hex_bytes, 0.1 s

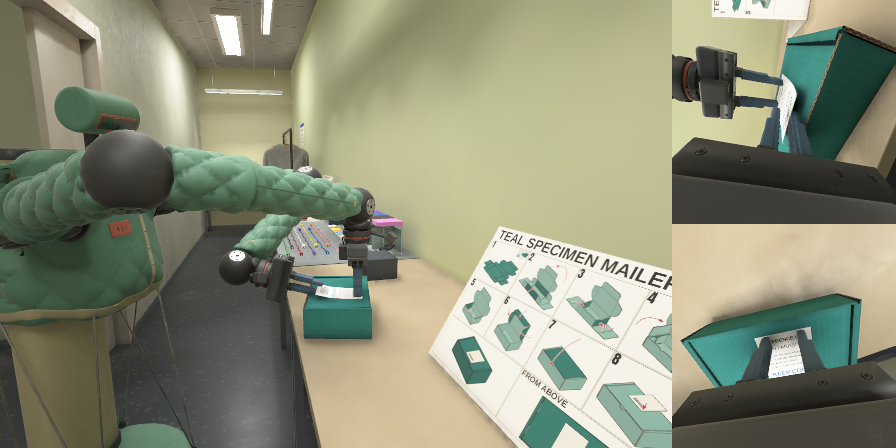R 51 318 882, 1 100 0, -4 0 -100, 36. L -49 315 886, 97 24 -4, -24 97 1, 12. Base. Camera 404, 0 17 99, 100 1 0

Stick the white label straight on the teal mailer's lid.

800800800800800800AC18027EB7F1800800800E1B800800800
